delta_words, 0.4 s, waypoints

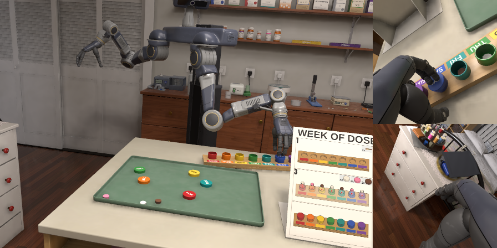R -525 192 1763, 0 100 0, -94 0 -35, 96, tips 15 -12 123, 21 106 124, 4 106 125, -13 107 122, -28 104 102. L 415 434 1227, 1 100 -5, -8 5 100, 50, tips 15 -14 124, 24 -79 124, 6 -80 124, -10 -40 66, -22 -40 59. Base. Camera 1290, 2 27 96, 100 -7 0

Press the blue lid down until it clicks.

R right 2 up 2 near 4 tipaway 0t500500500i500500500r500500500 L up 5 near 15 tipaway 2 tipleft 1 open 1t500500500i500500501m500500501r500500500l500500500 B500500500
